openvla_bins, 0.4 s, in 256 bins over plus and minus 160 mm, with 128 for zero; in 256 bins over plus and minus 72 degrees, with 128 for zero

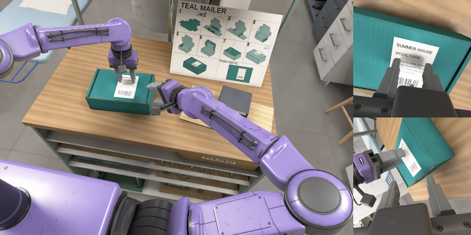R -73 -80 753, -62 -19 76, 35 80 48, 47. L -192 -152 870, -6 56 83, 100 6 3, 40. Camera 749, 6 -56 -83

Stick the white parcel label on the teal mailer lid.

140 128 123 125 131 127 164 128 132 128 128 128 128 109
